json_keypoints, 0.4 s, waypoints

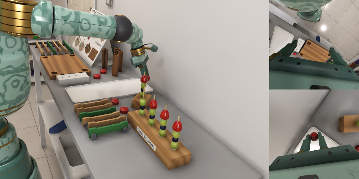R 622 -276 71, 18 -33 -92, -88 -48 0, 26. L 256 138 282, 0 0 -100, 0 100 0, 110. Base. Camera -282 -969 548, 69 58 -43, 67 -74 8
{"right": {"points": [600.4, -235.8, 182.2, 642.7, -264.7, 71.3, 602.0, -286.8, 71.2]}, "left": {"points": [256.0, 138.2, 402.1, 255.8, 203.2, 282.1, 255.8, 73.2, 282.1]}, "base": [0.0, 0.0, 0.000]}

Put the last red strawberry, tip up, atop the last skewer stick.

{"right": {"points": [515.0, -290.1, 299.3, 563.0, -304.6, 188.1, 532.8, -336.8, 188.0]}, "left": {"points": [255.4, 137.9, 402.2, 255.4, 202.9, 282.2, 255.4, 72.9, 282.2]}, "base": [-0.1, 0.1, 0.000]}
